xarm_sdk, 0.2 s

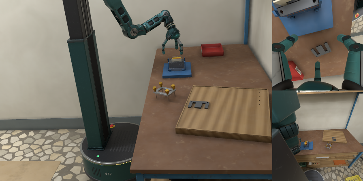R 444 198 97, 1 1 -100, -75 66 0, 122, tips 0 -69 153, 60 35 153, -60 35 153. Base. Camera 622 -1857 774, -20 88 -42, 98 18 -10
arm.set_servo_cartesian([444.0, 198.4, 97.4, -180.0, 0.4, -131.5])
arm.set_gripper_position(701)
arm.move_thumb(0.0, -69.2, 152.7)
arm.move_index(60.0, 34.6, 153.0)
arm.move_middle(-60.1, 34.7, 152.9)
base.move(0.0, 0.0, 0.0)

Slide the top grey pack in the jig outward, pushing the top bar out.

arm.set_servo_cartesian([452.3, 153.0, 117.3, -180.0, -0.1, -143.2])
arm.set_gripper_position(705)
arm.move_thumb(0.0, -69.4, 152.7)
arm.move_index(60.2, 35.0, 152.9)
arm.move_middle(-60.3, 35.1, 152.8)
base.move(0.1, 0.0, 0.0)
